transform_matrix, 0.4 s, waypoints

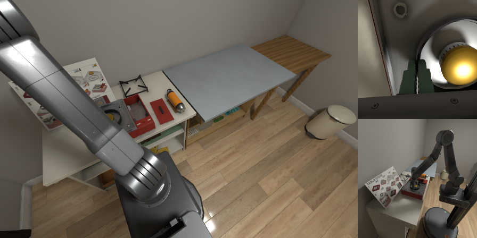R 485 129 102, 0 0 -100, 0 -100 0, 3. Base. Camera -105 -36 732, 51 -30 -81, -50 -86 0
matrix: 1.000 0.003 0.005 0.485 0.003 -1.000 -0.001 0.129 0.005 0.001 -1.000 0.102; gripper: 0.003
base: 0.000 0.000 0.000

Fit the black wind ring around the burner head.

matrix: 1.000 0.003 0.005 0.485 0.003 -1.000 0.000 0.129 0.005 0.000 -1.000 0.097; gripper: 0.015
